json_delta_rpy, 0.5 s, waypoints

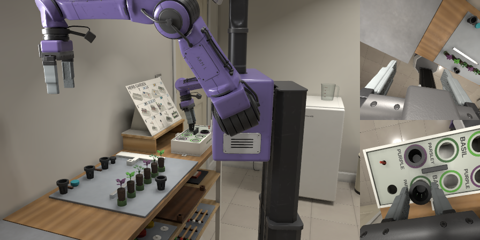R 227 -786 136, -24 8 -97, 31 95 0, 44. L 544 219 484, 0 0 -100, 0 -100 0, 94. Base. Camera 153 1105 613, 7 -97 -24, -100 -7 -1

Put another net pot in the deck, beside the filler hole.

{"right": {"position": {"x": -0.6, "y": -0.3, "z": -28.8}, "rotation": {"roll": 0.0, "pitch": 0.1, "yaw": 0.0}, "grip": 0.41}, "left": {"position": {"x": 0.2, "y": 0.0, "z": -0.1}}}
